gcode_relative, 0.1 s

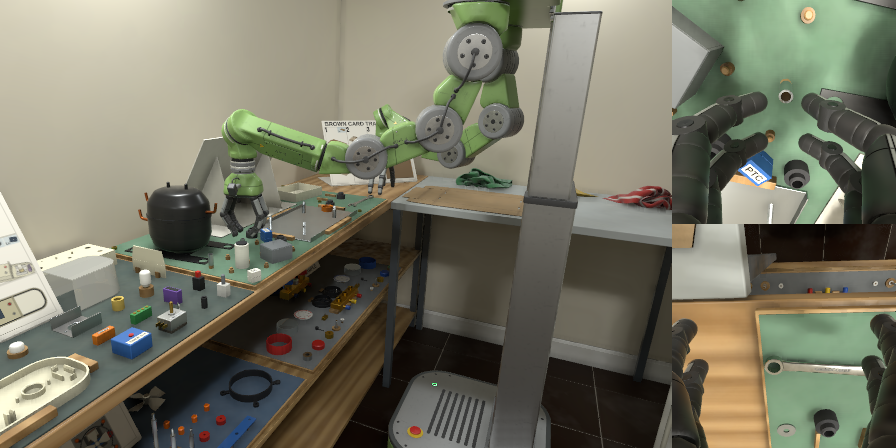R 442 -326 882, 0 0 -100, 0 100 0, 126, tips 18 -74 147, 18 74 147, -18 74 147, -18 -74 147. L 575 347 884, 0 0 -100, 97 26 0, 25, tips 18 20 147, 18 -21 147, -18 -21 147, -18 21 146. Base. Camera -93 1272 1248, 39 -87 -29, -91 -42 2

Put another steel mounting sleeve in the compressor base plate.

T2 G91 G1 X0.8 Y-0.6 Z-7.9 A0.0 B0.0 C0.0 S24.9
